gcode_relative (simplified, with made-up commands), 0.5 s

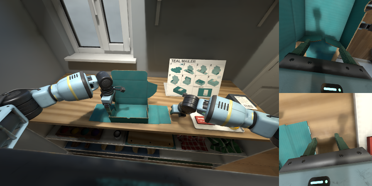R 501 -217 15, 38 1 -93, 4 -100 1, 59. L 469 218 83, -1 0 -100, -100 -2 1, 96. Base. Head 5 43. Camera 97 6 564, 73 6 -68, 9 -100 0

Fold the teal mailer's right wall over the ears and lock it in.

T1 G91 G1 X0.2 Y7.8 Z1.3 A0.0 B0.0 C0.0 S59.5
T2 G91 G1 X0.1 Y0.0 Z-0.3 A0.0 B0.0 C0.0 S96.4
